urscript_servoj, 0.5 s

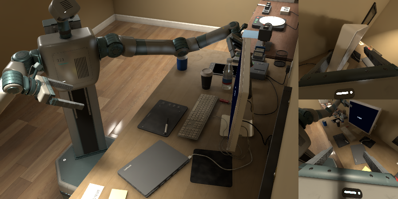R joints 80 31 -41 99 -62 89 -21, 542 -35 457, -19 78 -60, 98 16 -10, 128. L joints -11 71 72 45 -75 97 -33, 382 888 330, 90 -32 -30, -10 -81 57, 128. Torso joints 648. Camera 1663 -57 1199, -77 24 -59, 33 94 -6
servoj([1.3891, 0.5389, -0.7148, 1.7295, -1.0842, 1.5488, -0.3633]) # right
rq_move(0) # right
servoj([-0.1995, 1.2469, 1.2497, 0.7865, -1.3061, 1.6906, -0.5820]) # left
rq_move(0) # left
set_torso([0.648])

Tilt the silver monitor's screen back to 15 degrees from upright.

servoj([1.3901, 0.5374, -0.7156, 1.7290, -1.0851, 1.5484, -0.3624]) # right
servoj([-0.2474, 1.1905, 1.3204, 0.8815, -1.2766, 1.7463, -0.2786]) # left
